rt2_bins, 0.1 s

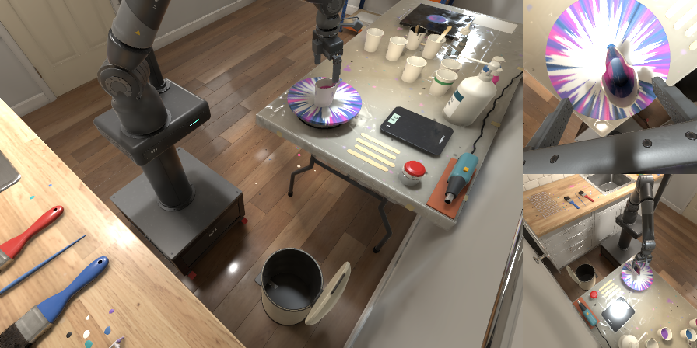R 452 492 936, 8 15 -99, 88 -48 0, 110. Camera 827 -291 1457, -40 46 -80, 77 64 -1

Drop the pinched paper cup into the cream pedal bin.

0 130 127 125 128 128 128 1
